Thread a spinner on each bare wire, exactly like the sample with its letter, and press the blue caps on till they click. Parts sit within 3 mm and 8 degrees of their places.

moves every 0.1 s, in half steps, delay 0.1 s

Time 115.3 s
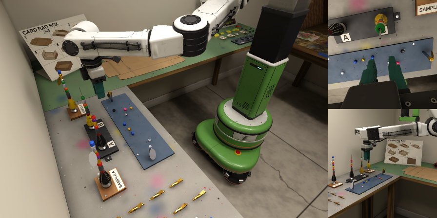C540 R440615405499600500446500584025e521550388

R575578466e570540476
R569578466e563540483
R561580471e556540489
R549578476
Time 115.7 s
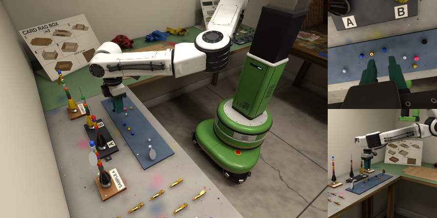C540 R456630400500600500446500584025e536558383

R532568484
R516552491
R506530497
R501512499
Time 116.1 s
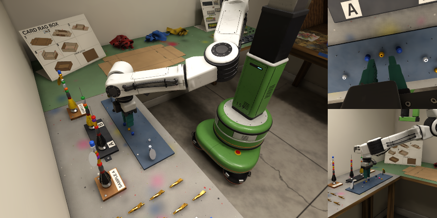C540 R463645396500600500446500584025e543566383

hold
hold
hold
R500506500
R500514500
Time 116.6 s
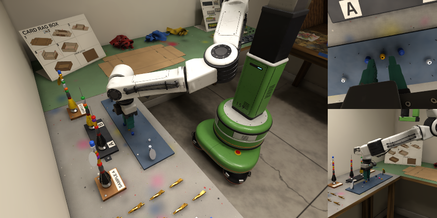C540 R464646396500600500446500584025e543567383

R501524501
R501528501
R500524500
R499516501
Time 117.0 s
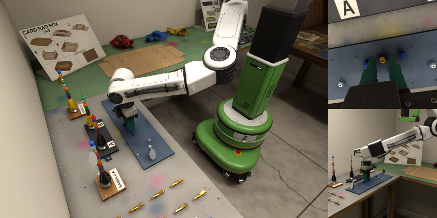C540 R464651396500600500446500584025e543569384

R500508500
hold
hold
R500498500500500500476
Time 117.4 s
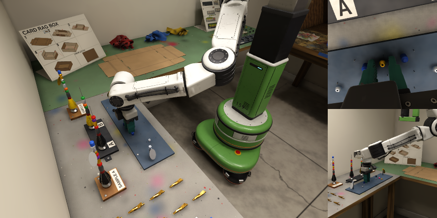C540 R464653396500600500446500584025e542571385

hold
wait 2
R500500500
hold
hold
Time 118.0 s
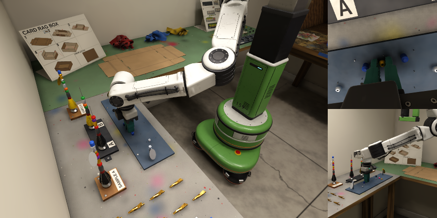C540 R464653396500600500446500584013e542571385

hold
R500498500
R500486500e496486496
R500470500
R497444497
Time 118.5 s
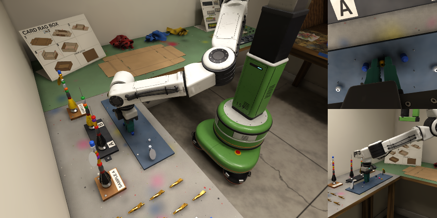C540 R464652396500600500446500584012e542570385

R493422493
R484402482
R477396472e484440485
R473392468e482434487
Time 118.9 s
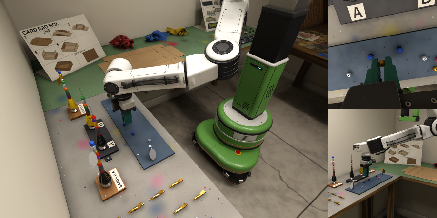C540 R462637394500600500446500584012e542562382

R472392466e481438491
R472392466e479442495
R470394465e475442499
R468400462e473444503
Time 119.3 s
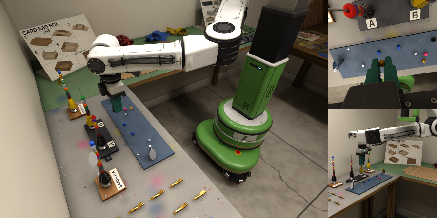C540 R456615387500600500446500584012e538549380

R462410459e467448509
R452430451
R445454450
R454478459
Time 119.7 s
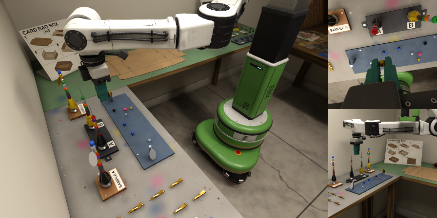C540 R448596378500600501446499584012e531539381

R469494472
R485502484
R495502494
hold
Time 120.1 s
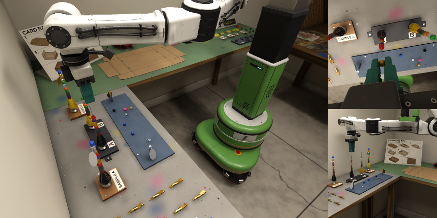C540 R441594372500600500446500584012e523537385

hold
hold
R500508500
R500518500
R500522500
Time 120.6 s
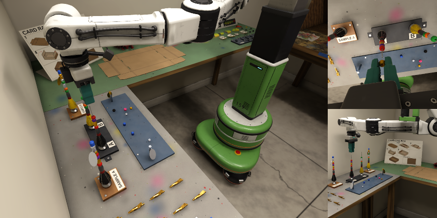C540 R441595372500600500446500584012e523537386

R501520501
R501518501
R500522500
R500534500
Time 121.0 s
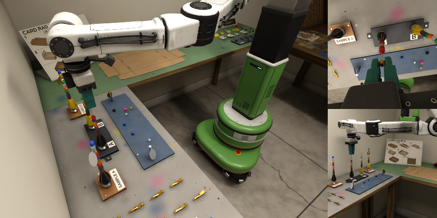C540 R441599372500600500446500584012e523540386

R500546500e497518503
R500544500
R500530500
R501516501
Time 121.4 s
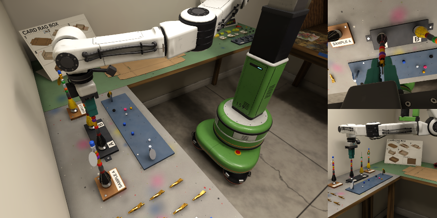C540 R441608372500600500446500584012e522543386

hold
hold
hold
R500498500500500500513
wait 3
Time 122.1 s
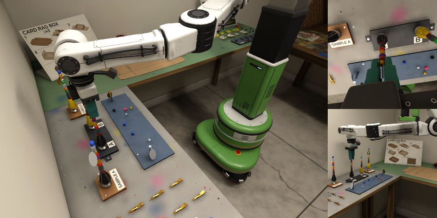C540 R441609372500600500446500584012e522545386

hold
hold
R507498505
R517498512
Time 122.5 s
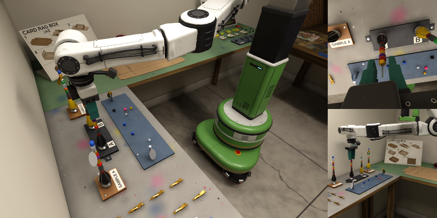C540 R441609372500600500446500584025e522545386

R534498523500506500500
R554498535500512500500
R563504548500522500500e565504470
R560516559499530499500e558506477
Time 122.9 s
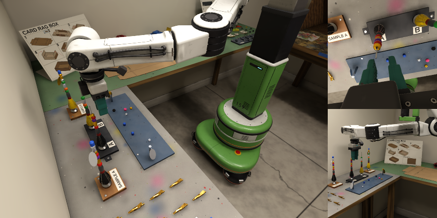C540 R449609377499600500451500587025e530545382

R544530568500536497500e536516489
R525544572501538499500e513526499
R511552571501538499500
R506554571501538499500
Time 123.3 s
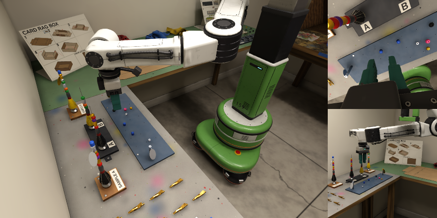C540 R457616391500600500475500597025e538548380

R503554571500538500500
R503554571500538500500
R503556571500538500500e482526513
R503558568500538500500e480526516
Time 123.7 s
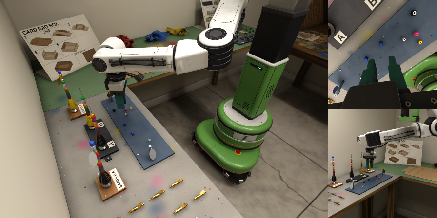C540 R458627406500600500502500600025e536555382

R503562560500538500500e481530518
R502568550500536500500e482534519
R501564534500532500500e484532518
R501548518500522500500e492524512
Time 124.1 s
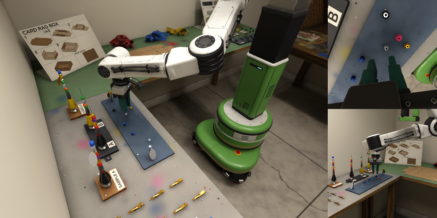C540 R458641418500600499528501596025e532561385

R501528507501512501500e495514507
hold
R500502500500502500500
hold
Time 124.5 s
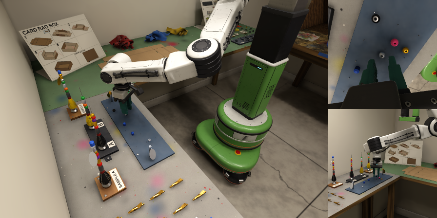C540 R458646419500600500536500593025e531565387

hold
R500512500
R500526500
R501534501
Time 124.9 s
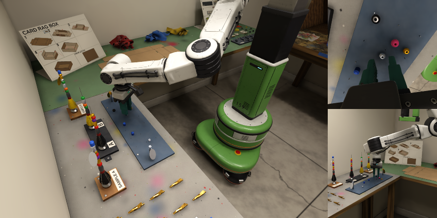C540 R458648419500600500537500593025e530565387

R500528500
R500516500
R500506500
hold
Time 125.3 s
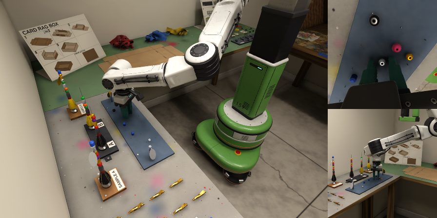C540 R458653419500600500537500593025e530568389

R500500500500500500476
hold
hold
hold
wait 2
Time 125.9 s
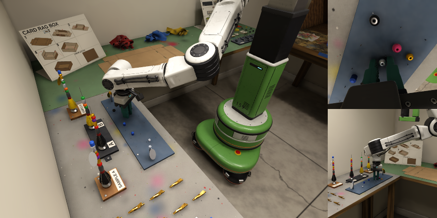C540 R458653419500600500537500593014e530569389

hold
hold
R500496500
R500486500500498500500
R500472500500496500500
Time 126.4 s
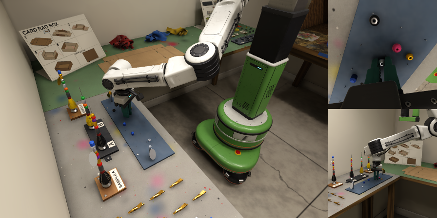C540 R458653419500600500537500593012e530569389

R496450498500486500500
R492430497500476500500e499466487
R481416488500468500500e492456488
R468410480500466500500e480454494
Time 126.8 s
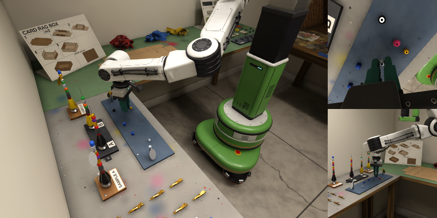C540 R457641419500600499525501597012e530564387

R460410477501464499500e476454498
R458410479501462499500
R458408479500462500500
R460410477499464501500
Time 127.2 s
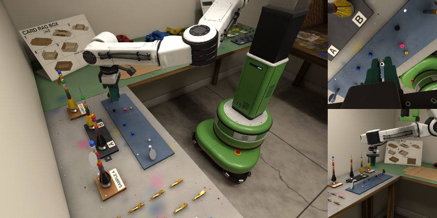C540 R448623414500600500498500600012e526555386

R460410477499464501500
R459412476500462500500e468450510
R452416474500464500500e461450517
R446424468500464500500e458454522
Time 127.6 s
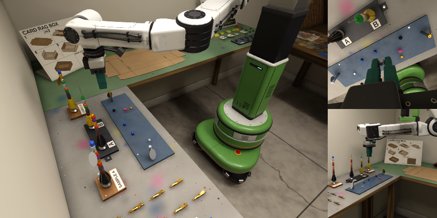C540 R440604409500600500472500596011e520545387

R438444465500466500500e451466532
R436466463500468500500e450476538
R449486471499476501500
R466496477499486501500
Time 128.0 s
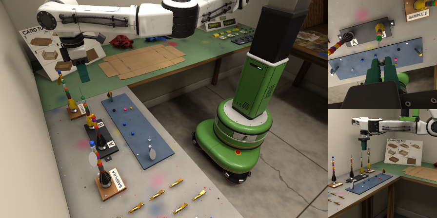C540 R427594401501600501450500586011e510538394

R483500488499494501500
R494500497
hold
hold
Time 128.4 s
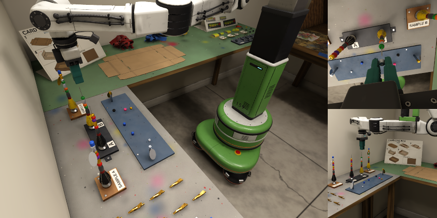C540 R424593399500600500446500584011e507537397

hold
R500510500
R500520500
R501522501
R501520501
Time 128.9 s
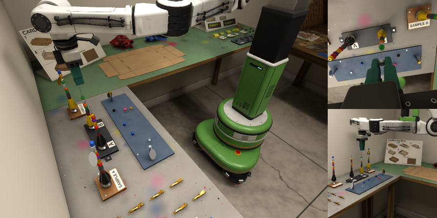C540 R424596399500600500446500584011e506538397

R501518501
R500522500
R500534500
R500546500
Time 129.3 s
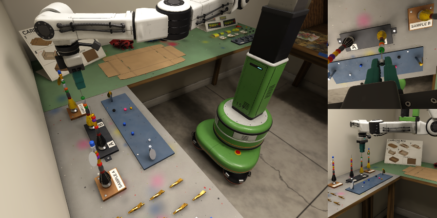C540 R424600399500600500446500584011e507541397

R500544500
R500530500
R501514501
R501504501
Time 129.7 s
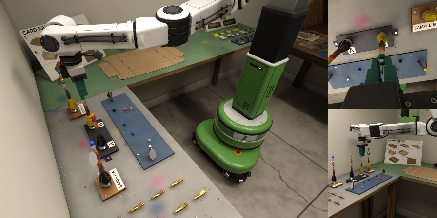C540 R424608399500600500446500584011e506545398

hold
hold
R500500500500500500514
hold
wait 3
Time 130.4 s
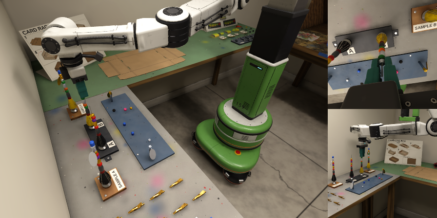C540 R424609399500600500446500584012e507546398

hold
hold
hold
R507498505
R518496511e518492484
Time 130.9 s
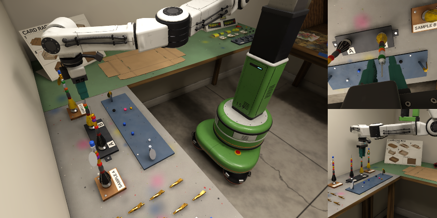C540 R424609399500600500446500584025e507546398

R536496521500496500500
R553496530500486500500
R563500529500476500500
R569504518501468499500
